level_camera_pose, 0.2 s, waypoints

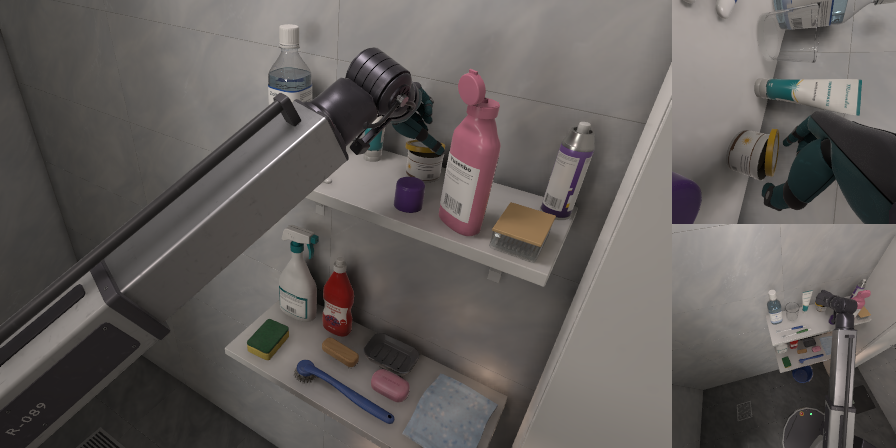R 173 332 778, 74 64 19, -26 1 97, 35, tips 15 10 122, 15 85 123, 7 36 85, -9 31 77, -18 32 68. Camera 1753, 2 55 83, 100 -4 0
R543583444574564519474501597035t500500500i500500500m500500500r500500500l500500500

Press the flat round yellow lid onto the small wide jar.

R543584446574564519474501597055t500487500i500513498m500501502
